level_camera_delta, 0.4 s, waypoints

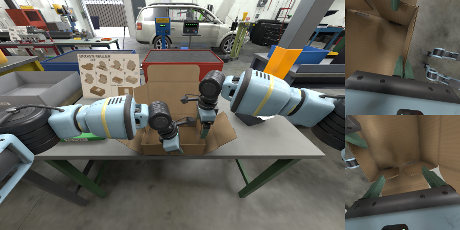R 127 377 356, 0 100 6, 0 -6 100, 100. L 32 430 266, 35 94 0, 0 0 -100, 3. Base. Head 0 41. Camera 468, 0 66 75, 100 0 0

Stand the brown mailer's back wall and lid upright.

R501513497498499500481 L500502501500500501497 B500500500
